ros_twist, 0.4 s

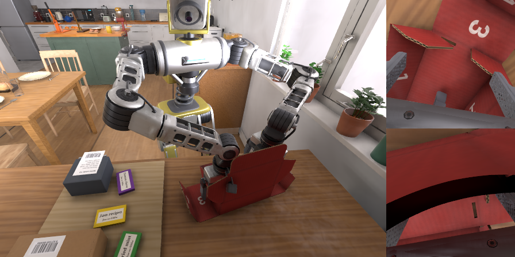R 441 -52 25, 0 0 -100, -6 -100 0, 110. L 434 105 78, -8 -7 -99, 99 13 -9, 110. Base. Camera 738 -285 564, -74 32 -59, 40 92 1

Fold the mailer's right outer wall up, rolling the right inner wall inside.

right_twist: {linear: {x: -0.070, y: -0.008, z: 0.142}, angular: {x: 0.06, y: -0.24, z: 0.15}}
right_gripper: {position: 0.070}
left_twist: {linear: {x: -0.002, y: -0.001, z: -0.001}, angular: {x: 0.00, y: 0.00, z: 0.00}}
left_gripper: {position: 0.110}
cmd_vel: {linear: {x: 0.000, y: 0.000}, angular: {z: 0.000}}
